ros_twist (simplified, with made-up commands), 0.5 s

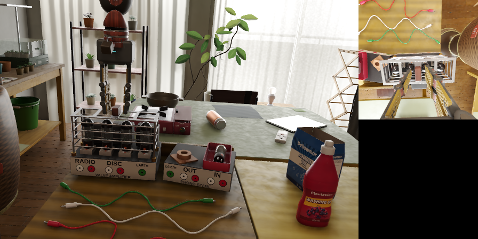R 426 223 208, 0 0 -100, -95 -32 0, 40. Base. Camera 863 -489 445, -31 90 -31, 94 35 6

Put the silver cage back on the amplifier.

twist: {linear: {x: 0.004, y: -0.011, z: 0.115}, angular: {x: 0.00, y: 0.00, z: 0.00}}
gripper: {position: 0.040}
cmd_vel: {linear: {x: 0.000, y: 0.000}, angular: {z: 0.000}}
